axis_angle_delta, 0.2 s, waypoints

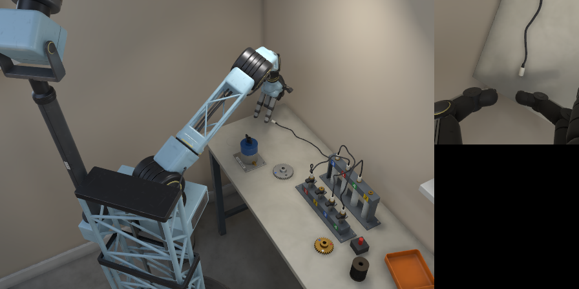R 929 -161 123, 23 -4 -97, -92 31 -23, 27, tips 0 -26 158, 30 123 159, 0 24 160, -30 124 157. Base. Camera -743 -604 1523, 65 31 -70, 36 -93 -7

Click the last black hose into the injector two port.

position: -1.6 -0.6 -2.8; rotation: 0.54 0.60 -0.59 14.9; thumb: 0.0 0.0 0.0; index: 0.0 0.2 -0.2; middle: 0.0 0.0 0.0; ring: 0.0 0.1 -0.1
base: 0.0 0.0 0.0
